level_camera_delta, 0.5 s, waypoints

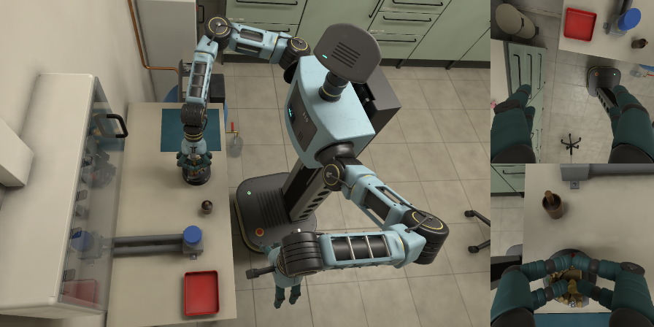R -61 1051 520, 3 91 -42, -100 0 -7, 0, tips 19 -7 108, 19 7 108, -19 12 109, -19 -12 109. L 170 794 125, 0 100 0, -24 0 97, 112, tips 19 66 131, 19 -66 131, -19 -66 131, -19 66 131. Base. Camera 1133, 10 88 46, 99 -12 0

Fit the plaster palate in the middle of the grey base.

R501499498500500500500t500500499i500499499m500497498r500503498 L500500500500500500500 B500500500
